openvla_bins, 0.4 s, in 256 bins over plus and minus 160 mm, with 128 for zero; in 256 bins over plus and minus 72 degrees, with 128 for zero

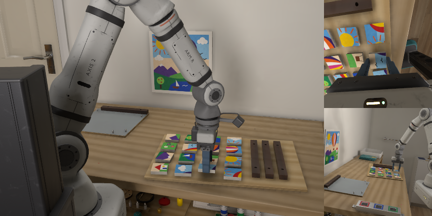R 134 165 1047, 4 94 35, -24 35 -91, 47. Base. Camera 561, -4 -94 -34

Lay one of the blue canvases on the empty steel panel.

103 104 164 127 94 115 96 128 128 128
